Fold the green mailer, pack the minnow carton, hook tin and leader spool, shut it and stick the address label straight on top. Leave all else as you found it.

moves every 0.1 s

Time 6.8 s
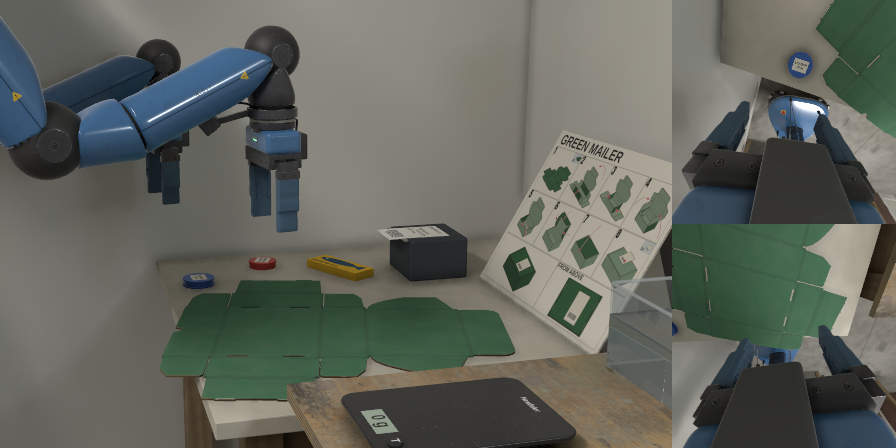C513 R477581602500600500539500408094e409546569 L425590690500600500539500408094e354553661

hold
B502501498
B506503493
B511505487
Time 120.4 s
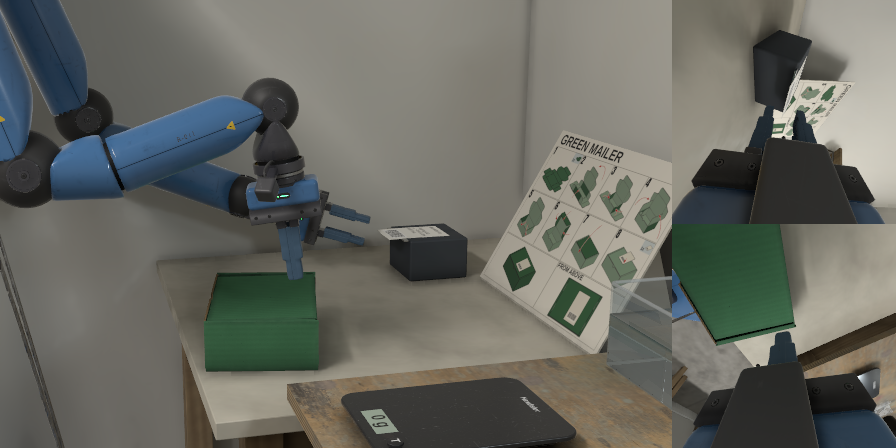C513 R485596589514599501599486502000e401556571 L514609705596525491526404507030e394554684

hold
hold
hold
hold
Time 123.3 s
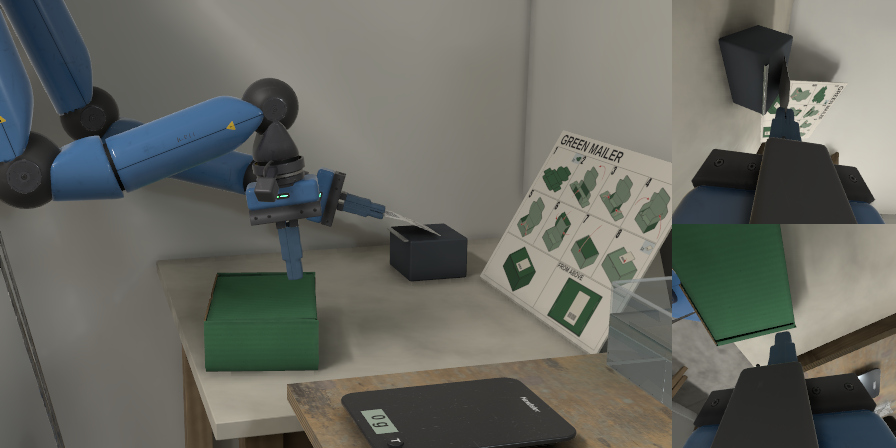C513 R485596589514599501599486502000e401556571 L521598704596526493527404507000e396553683

L484481482500499498500
L478494466501498497500
R500500500 L475500458501499496500
L474499457500499496500
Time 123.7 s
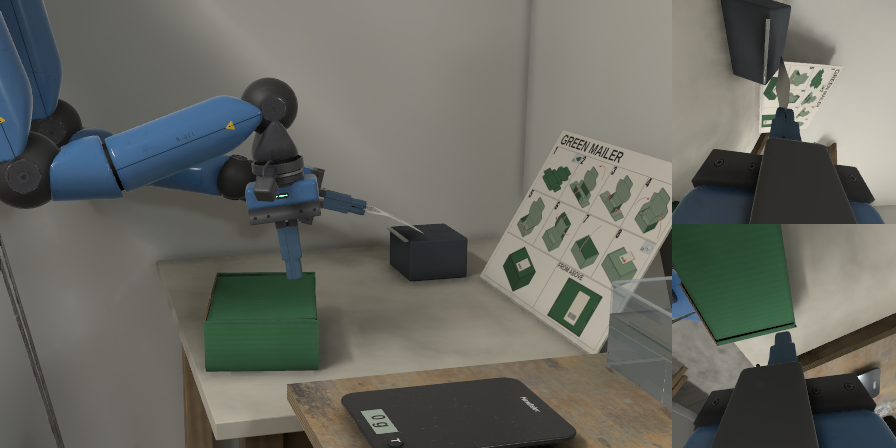C513 R485596589514599501599486502000e401556571 L512596690597522495522403506000e382558677

L473500458
L473500459499500499500
L473500459499501499500
L474500458500502499500
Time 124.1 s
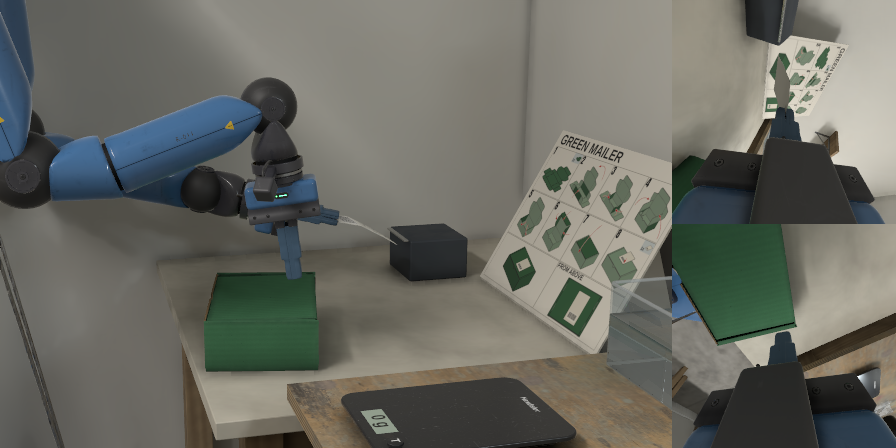C513 R485596589514599501599486502000e401556571 L499596672598520495521402507000e368559672

L474500458500503499500
L474500458499503500500
L474501457499503500500
L474500457500504501500
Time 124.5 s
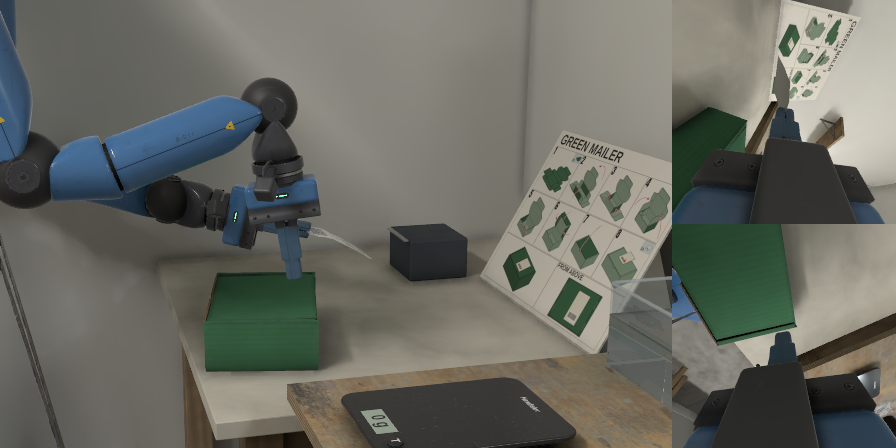C513 R485596589514599501599486502000e401556571 L488596653597521491521403507000e357559674

L474500458500505501500
L474501458500506501500
L474501457500506501500
L474501457500506502500
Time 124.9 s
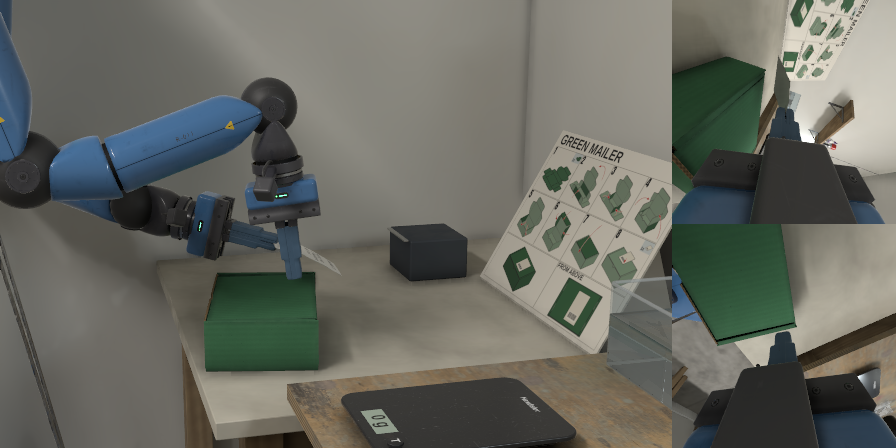C513 R485596589514599501599486502000e401556571 L476597635596523483524403505000e352558679

L474501457500507502500
L473502457500507502500
L473502457501507502500
L475501460501507501500
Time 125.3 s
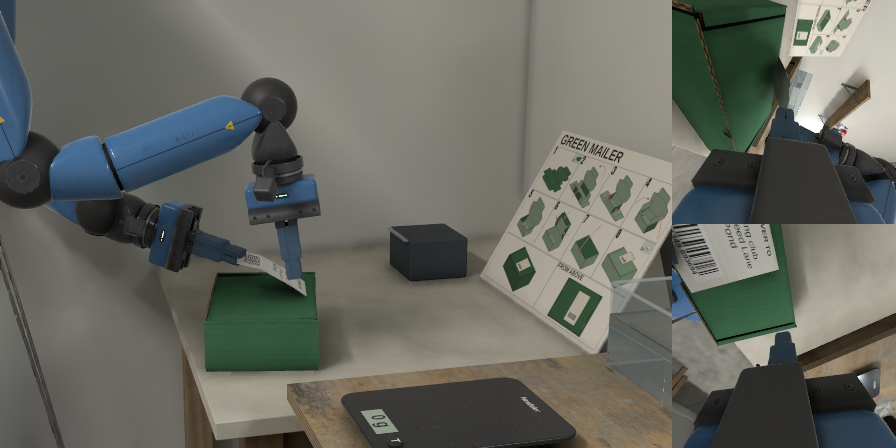C513 R485596589514599501599486502000e401556571 L463598616593526474527404501000e353558683

L485500475500504501500
hold
hold
hold
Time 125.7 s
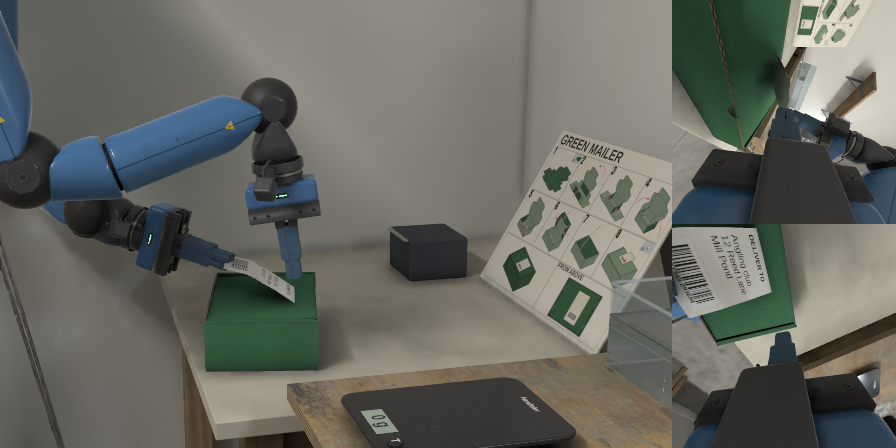C513 R485596589514599501599486502000e401556571 L461598612592526472527404501000e355558684

hold
hold
R500504521 L502509500
R499508542 L503517499
